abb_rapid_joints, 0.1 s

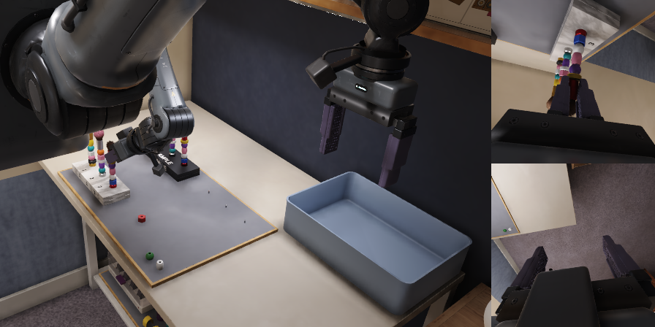R joints 2 132 6 126 -68 38 135, 345 -408 484, 0 0 -100, 0 -100 0, 94. L joints 89 8 -147 100 -83 3 -75, 324 342 138, -20 76 -62, -97 -26 0, 16. Torso joints 687. Base. Camera -151 -746 792, 57 66 -49, 78 -62 7
T_ROB_R: MoveAbsJ [2.4,131.8,5.9,125.9,-68.2,37.6,134.7], vmax, fine, tool0;
T_ROB_R: g_MoveTo 94.0;
T_ROB_L: MoveAbsJ [88.6,8.2,-147.3,99.7,-83.4,3.1,-75.0], vmax, fine, tool0;
T_ROB_L: g_MoveTo 16.1;
Set_torso [687.0];
Set_base [0.0,0.0,0.0];

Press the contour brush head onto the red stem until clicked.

T_ROB_R: MoveAbsJ [2.5,131.9,6.0,125.8,-68.3,37.8,134.6], vmax, fine, tool0;
T_ROB_L: MoveAbsJ [89.6,9.4,-147.0,101.0,-82.7,2.6,-75.2], vmax, fine, tool0;
T_ROB_L: g_MoveTo 0.1;
Set_base [0.0,0.2,0.0];
